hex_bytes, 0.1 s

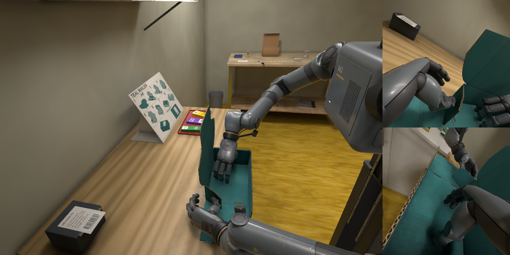R 126 608 693, -3 100 1, -44 -1 -90, 75, tips 17 -1 124, 28 92 125, 6 90 124, -17 93 121. L 21 575 521, 12 29 95, 99 0 -12, 38, tips 17 -21 124, 26 -75 124, 6 -75 125, -15 -75 121. Base. Camera 1506, -2 49 87, 100 4 0

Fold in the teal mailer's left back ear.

8008008008008008005F67FF7D97FD7FF8187FE80080080080080080083382C89F7CB80780E955800800800800800800800800800800800800800800800
